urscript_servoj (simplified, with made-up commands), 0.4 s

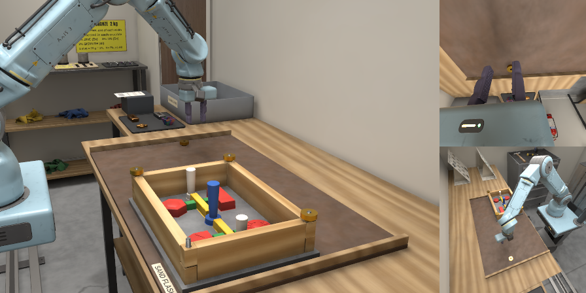R joints 1 42 27 93 -39 60 -79, 588 159 121, 0 0 -100, -99 -14 0, 35. Torso joints 519. Base. Camera 161 -979 445, 39 86 -32, 91 -41 1
servoj([0.0098, 0.7301, 0.4700, 1.6218, -0.6798, 1.0394, -1.3725])
rq_move(131)
set_torso([0.519])
set_base([0.000, 0.000, 0.0000])

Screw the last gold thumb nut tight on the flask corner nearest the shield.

servoj([-0.0870, 0.8796, 0.5503, 1.5351, -0.8324, 1.0400, -1.7496])
set_base([0.000, 0.000, 0.0002])
